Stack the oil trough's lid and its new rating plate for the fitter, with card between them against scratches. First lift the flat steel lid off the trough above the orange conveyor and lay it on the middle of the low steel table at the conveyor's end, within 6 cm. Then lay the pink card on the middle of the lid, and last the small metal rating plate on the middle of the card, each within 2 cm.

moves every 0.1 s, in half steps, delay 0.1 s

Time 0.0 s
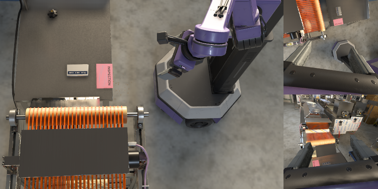C567 R495751514469517406409467524094e583751609 L542735373470593522532488594094e590709434

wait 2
L499502497500498500500
L496504492498494499500
L492510487498488499500e497502498
L489514481498484496500e496500495
L488518475498478496500e496500495
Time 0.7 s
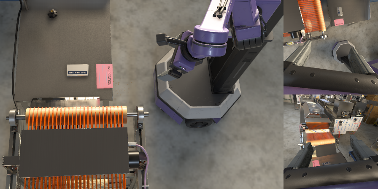C567 R495751514469517406409467524094e583751609 L541736372470593520528488595094e590709434

L486520467495474497500e492502494
L485526458492470497500e490504493
L483530450489466495500e488506492
L484532441486462495500e487506491
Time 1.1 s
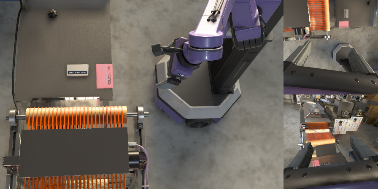C567 R495751514469518406409467524094e583751609 L538740366469594513512490599094e588710432

L487536431482460495500e485506490
L488538422477458494500e483506489
L490538411473456494500e483508489
L494536402467456495500e481510489
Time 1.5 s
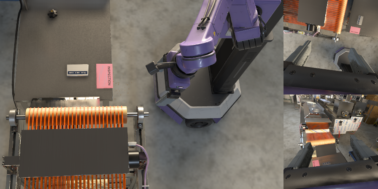C567 R495751514469517406409467524094e583751609 L536747353472596495487501599094e586711430

L498532392462458496500e481510489
L501528387456460497500e479512488
L503520381449464497500e479512488
L502510379443468498500e479514488
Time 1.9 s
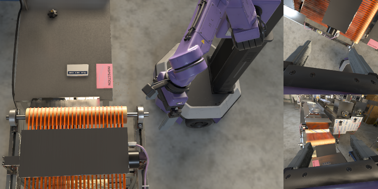C567 R495751514469518407409467524094e583751609 L536753334480592467462524589094e582713427

L501498377440476500500e477514487
L496488381437482501500e476514486
L487478387434492501500e476516486
L473470397431500502500e477516484
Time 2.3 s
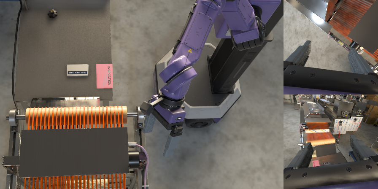C567 R495751514469518407409467524094e583751609 L536752312488574434451553569094e578715424

L460464410431510502500e477518484
L441460426433520503500e477518484
L426462445436532505500e477520484
L410470466442542507500e477520484
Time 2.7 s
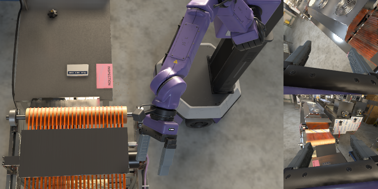C567 R495751514469518407409467524094e583751609 L528746297482542411454576545094e574718421

L396480490449550507500e478520483
L387494513458558505500e478522483
L387510532465564505500e479522481
L396532543474568502500e481522475
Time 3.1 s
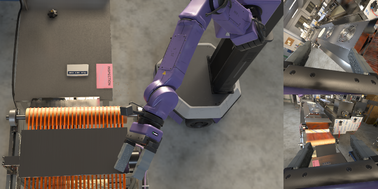C567 R495751514469518407409467524094e583751609 L510743295453514413463587533094e570722418

L419556542483568496500e481522463
L448578535492568490500e486524452
L472598534502566487500e488526446
L489610541510564485500e492528444
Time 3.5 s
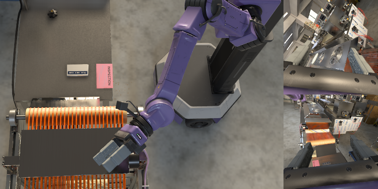C567 R495751514469517406409467524094e583751609 L496753302422508438480591537094e567726410

L492604550512564479500e491528448
L481582560501564469500e491528456
L470554562488562461500e489528466
L464540560477560455500
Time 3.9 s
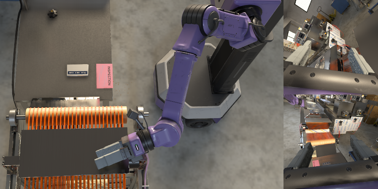C567 R495751514469518407409467524094e583751609 L493770311407523472509590543094e565731403

L471536553474556453500
L483538546474552453500
L496540538478544454500
L505540532480540455500
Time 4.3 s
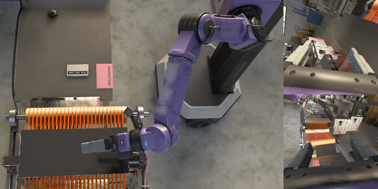C567 R495751514469518406409467524094e583751609 L489777320412547498545587520094e564736399

L512538525482534459500
L517534518484530463500
L518530512486524467500
L519524508489520471500e499510487
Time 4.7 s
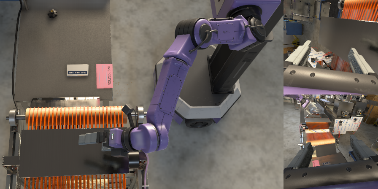C567 R495751514469518406409467524094e583751609 L491783324427568508568574499094e562739397

L517522507489518473500e501508488
L517516504491514477500e502504489
L513512502493510481500e500508493
L509508501496506488500
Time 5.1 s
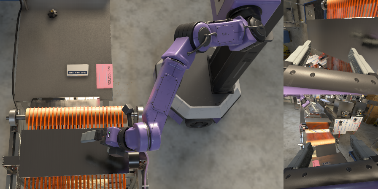C567 R495751514469518406409467524094e583751609 L494787325440579511578561487094e562741395

L506504502497504493500
hold
L502500501
hold
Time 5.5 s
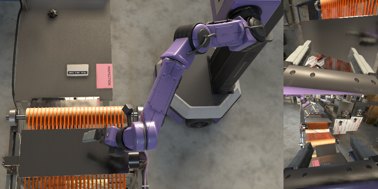C567 R495751514469518406409467524094e583751609 L495788326443582511580558484094e562741395

hold
L496522499500500500460
L493544500500500500460
L490570500501500498460
L490582500500500500460
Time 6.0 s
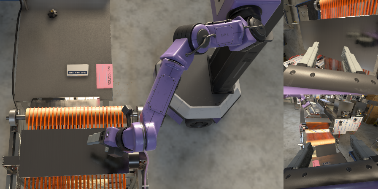C567 R496751514469518406409467524094e583751609 L494793326443582511580558484054e561744395

L491576499500500500460
L494560501
L497542501
L499530502
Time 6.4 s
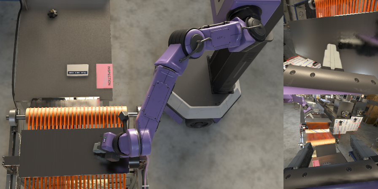C567 R495751514469518407409467524094e583751609 L492805326444582511580557484000e559748395

L500518500
hold
hold
hold
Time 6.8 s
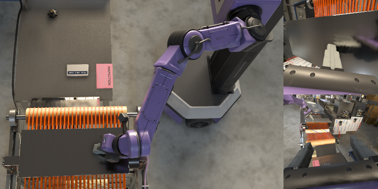C567 R496751514469517406409467524094e583751609 L492807326443582511580558484000e558749395

L523508501
L545510501
L565510503
L568510503
L569510501e513464513
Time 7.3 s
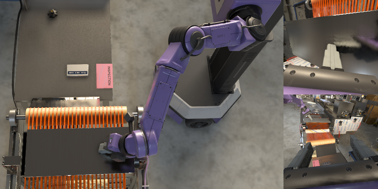C567 R496751514469517406409467524094e583751609 L500807327443581511580558484000e559744398

L568506500e516464508
L562488498501500503500
L554468495503500509510
L550466490506500523506
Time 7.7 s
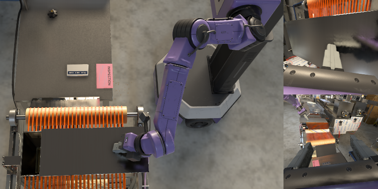C567 R495751514469517406409467524094e583751609 L511807327442581511579559484000e563737399

L551478489508500534497
L555494486509500540500
L553500485510500543500
L554502484510500543500
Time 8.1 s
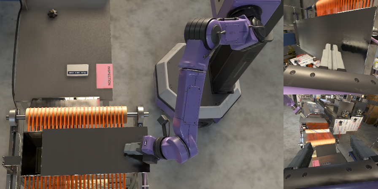C567 R495751514469517406409467524094e583751609 L520803325427566514565575487005e572731391

L555500486509500544504
L555498486509500544500
L558498486507500543500
L558500486508500542500
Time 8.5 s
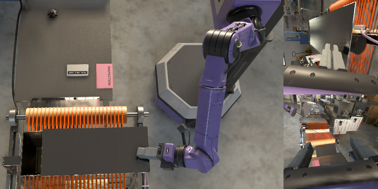C567 R495751514469517406409467524094e583751609 L530803322411543517542590492007e585730379

L555506486510502543517
L547518491510502543500
L539530495510500543510
L529534500509500537500
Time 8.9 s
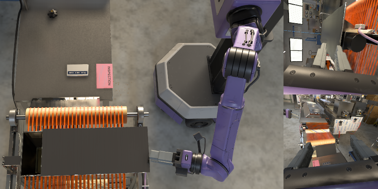C567 R496751514469517406409467524094e583751609 L539804320403517520517598497035e598736366

L521530502506500531500e531552458
L513518502
hold
L502502501
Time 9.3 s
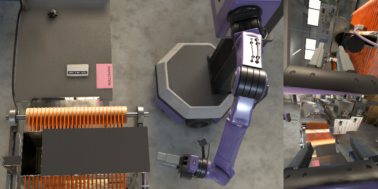C567 R495751514469518407409467524094e583751609 L543809320402500520500600500034e602743361

hold
hold
L475500498502500501496
L447500496502500501493
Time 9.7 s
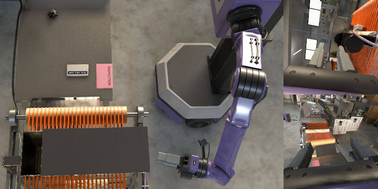C567 R495751514469518406409467524094e583751609 L543809320402500520500600500034e602743361

L425500497500500500500
L417500497500500500497
L420500497
L430498496
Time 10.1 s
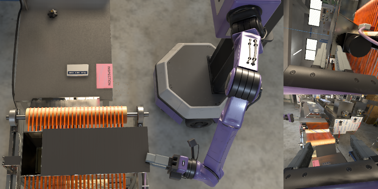C567 R495751514469518407409467524094e583751609 L530809320402500520500600500024e597746361

L455498499
L478498500
hold
hold
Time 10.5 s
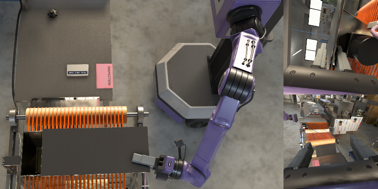C567 R495751514469518407409467524094e583751609 L523809319402500520500600500024e594747361

hold
L500500500500500500476
hold
L500500500
